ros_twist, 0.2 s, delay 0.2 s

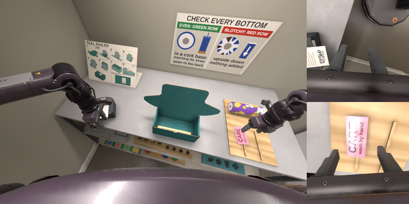R 366 -534 101, 0 0 -100, -6 -100 0, 72. L 382 250 171, -10 -11 -99, -99 -3 11, 41. Base. Head 0 54. Camera 128 -2 707, 58 0 -82, 0 -100 0

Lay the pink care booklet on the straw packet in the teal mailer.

right_twist: {linear: {x: 0.002, y: -0.001, z: 0.002}, angular: {x: 0.01, y: 0.01, z: -0.03}}
right_gripper: {position: 0.072}
left_twist: {linear: {x: 0.000, y: 0.000, z: 0.000}, angular: {x: 0.00, y: 0.00, z: 0.00}}
left_gripper: {position: 0.041}
cmd_vel: {linear: {x: 0.000, y: 0.000}, angular: {z: 0.00}}
head: {pan: 0.00, tilt: 0.00}
